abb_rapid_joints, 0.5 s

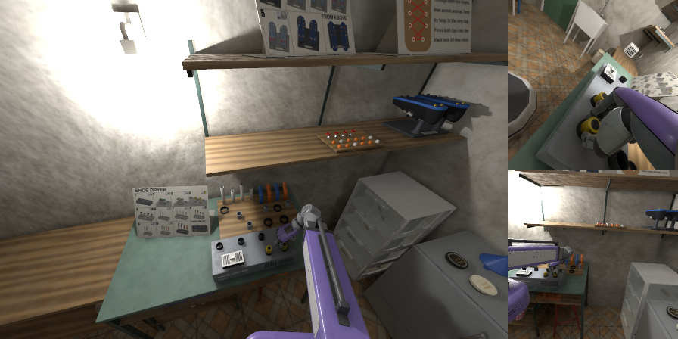R joints 8 76 27 34 -93 -117, 492 39 110, 0 0 -100, -27 96 0, 19, tips 15 27 121, 24 61 122, 6 62 121, -8 29 64, -18 31 57. Torso joints 708. Base. Camera 41 174 923, 80 2 -60, 3 -100 0
MoveAbsJ [7.6,76.5,26.7,33.7,-92.8,-116.6], vmax, fine, tool0;
g_MoveTo 19.1;
Set_thumb [15.5,27.5,121.3];
Set_index [23.5,61.2,122.5];
Set_middle [6.0,62.0,121.4];
Set_ring [-8.2,28.9,63.9];
Set_little [-17.6,30.8,56.6];
Set_torso [708.1];
Set_base [0.0,0.0,0.0];

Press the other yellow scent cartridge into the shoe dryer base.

MoveAbsJ [7.5,77.3,24.8,33.5,-93.5,-116.0], vmax, fine, tool0;
g_MoveTo 3.4;
Set_thumb [19.2,60.1,107.1];
Set_index [21.6,45.7,117.4];
Set_middle [5.4,46.1,114.8];
Set_ring [-8.6,29.2,62.7];
Set_little [-16.5,30.9,57.5];
Set_base [-0.1,0.1,0.0];
